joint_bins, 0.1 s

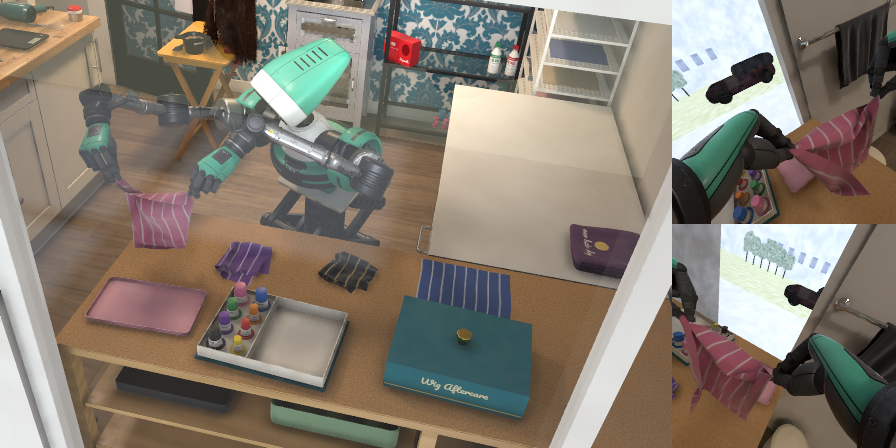R joints 125 21 -61 38 102 -74 -11, 743 -104 1080, 3 43 -90, 79 54 28, 0, tips 18 41 125, 24 49 125, 7 45 125, -10 43 56, -22 42 51. L joints 139 42 -85 96 72 -74 74, 655 96 1079, 31 -29 -91, -94 -19 -27, 0, tips 16 -44 125, 24 -50 126, 7 -45 125, -10 -43 56, -22 -41 51. Torso joints 89. Base. Camera 1556 1143 1993, -67 -46 -59, -60 79 7

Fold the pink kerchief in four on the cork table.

128 128 128 128 128 128 128 0 128 128 128 128 128 128 128 128 128 128 128 128 128 128 128 128 128 128 128 128 128 128 0 128 128 128 128 128 128 128 128 128 128 128 128 128 128 128 128 128 128 128
